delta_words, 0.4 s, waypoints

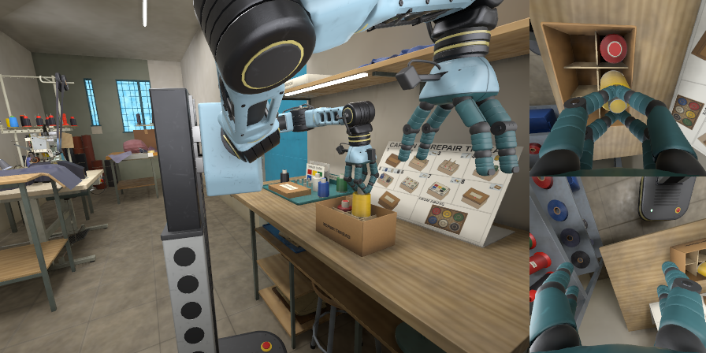R 270 59 359, 0 100 0, -20 0 98, 112, tips 19 -66 131, 19 66 131, -19 66 131, -19 -66 131. L 288 198 717, 10 99 5, 89 -12 44, 0, tips 19 3 130, 19 -7 131, -19 -4 130, -19 5 130. Base. Camera 354, -1 20 98, 100 5 0

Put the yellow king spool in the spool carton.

R right 0 tipaway 0 L down 56 away 1 tipaway 0 open 1t500476484i500535473m500535472r500466473 B500500500
